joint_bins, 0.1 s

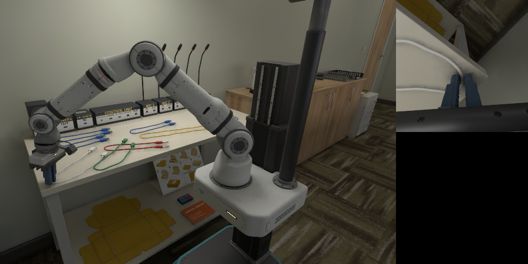R joints 31 42 85 -3 45 17, 607 -341 817, 10 -11 -99, 72 70 0, 9. Torso joints 385. Base. Camera 662 507 1301, -60 -70 -38, -77 63 3

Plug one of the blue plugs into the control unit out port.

128 128 128 128 128 128 46 128 128 128 128
